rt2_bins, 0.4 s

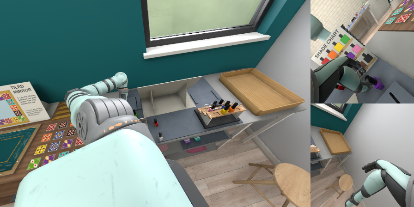R 494 -199 558, 0 0 -100, 100 0 0, 81, tips 13 -10 103, 18 89 104, 3 90 105. L 81 584 99, 0 0 -100, 39 92 0, 30, tips 12 -18 105, 18 -60 105, 3 -61 105. Base. Head 60 48. Camera 62 69 674, 29 58 -76, 86 -50 -5

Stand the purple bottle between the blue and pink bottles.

0 128 128 128 128 128 128 0 128 128 128 128 128 128 128 128 128 128 128 116 128 128 128 161 128 128 128 128 128 128 128 128 128 128 128 128 128 128
